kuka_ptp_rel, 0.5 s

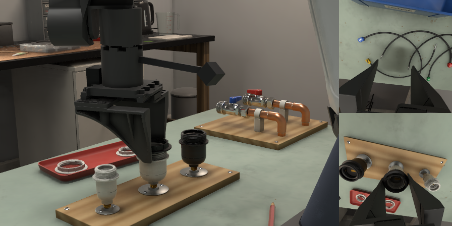R joints 35 15 97 67 91 11, 303 -127 75, 2 -1 -100, -40 92 -2, 53. L joints 1 27 73 82 89 -3, 399 296 113, -4 -1 -100, 6 100 -1, 75. Camera -159 357 288, 65 -73 -24, -75 -66 -2

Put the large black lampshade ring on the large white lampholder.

R: PTP_REL {A1 -5.89, A2 -5.22, A3 6.49, A4 -0.27, A5 0.17, A6 58.53}
R: GRIP(50.2)
